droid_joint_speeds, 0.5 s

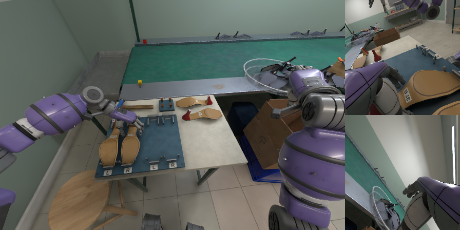R joints 50 16 8 126 -3 -69 -9, 584 -342 253, 55 -44 -71, 81 7 58, 96, tips 15 -12 123, 21 106 124, 4 106 125, -13 107 122. L joints 63 59 -41 91 104 -73 -55, 436 254 33, -25 -10 -96, -30 95 -2, 63, tips 15 -8 124, 24 -86 126, 7 -84 126, -10 -41 59. Torso joints 335. Base. Head 10 50. Camera 188 13 510, 63 11 -77, 17 -98 0

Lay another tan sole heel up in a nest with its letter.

[0.00, 0.00, 0.00, 0.00, 0.00, 0.00, 0.00, 0.00, 0.000, 0.000, 0.000, 0.000, 0.000, 0.000, 0.000, 0.000, 0.000, 0.000, 0.000, 0.000, 0.00, 0.00, 0.00, 0.00, 0.00, 0.00, 0.00, 0.04, 0.000, 0.017, 0.000, 0.000, -0.016, 0.000, 0.000, -0.018, 0.000, 0.000, 0.002, 0.009, 0.000, 0.000, 0.000, 0.000, 0.00, 0.00]
